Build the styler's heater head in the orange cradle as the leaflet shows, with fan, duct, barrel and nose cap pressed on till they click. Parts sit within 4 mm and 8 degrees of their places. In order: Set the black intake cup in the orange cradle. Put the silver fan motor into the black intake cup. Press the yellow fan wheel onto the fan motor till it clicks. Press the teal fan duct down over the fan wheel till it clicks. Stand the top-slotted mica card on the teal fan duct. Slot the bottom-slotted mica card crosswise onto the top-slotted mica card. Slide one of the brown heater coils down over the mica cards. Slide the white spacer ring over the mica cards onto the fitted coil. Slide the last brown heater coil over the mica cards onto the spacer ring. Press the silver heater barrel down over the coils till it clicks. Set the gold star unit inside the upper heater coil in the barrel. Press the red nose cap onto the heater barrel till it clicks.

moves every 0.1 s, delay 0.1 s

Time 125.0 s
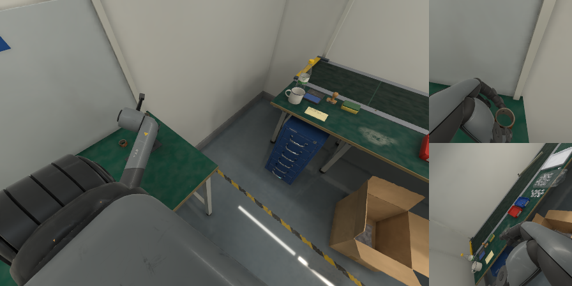C553 R628568277473520594592534519096t517487622i529606623m506607625r482607621e583597159 L419641398528575560594490468018t516478623i525432625m506455563r486457556e434619272 E535552

B435500499
B432500499
B430500499
B429500498
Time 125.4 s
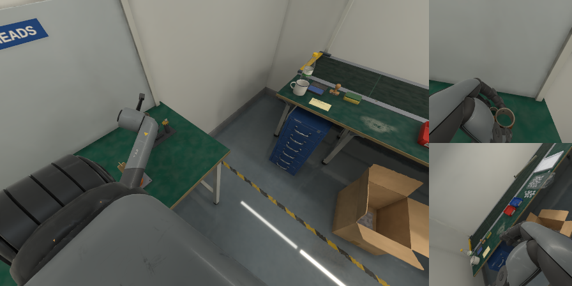C552 R628568277473519594592534519096t517487622i529606623m506607625r482607621e584597159 L419641398528575560594490468018t516478623i525432625m506455563r486457556e435619272 E535552

B429500498
B430500498
B431500499
B434500499
